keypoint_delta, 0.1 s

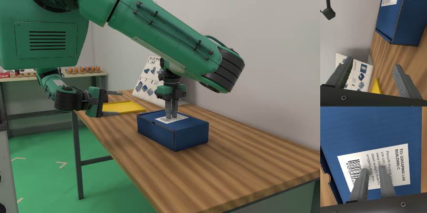R 45 300 1038, 0 100 0, 81 0 59, 19. L -172 259 1066, 79 21 58, -17 98 -12, 70. Base. Camera 392, 0 25 97, 100 0 0

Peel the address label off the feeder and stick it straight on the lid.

R500505499496500497503500503 L501500498500501502500500501 B500500500
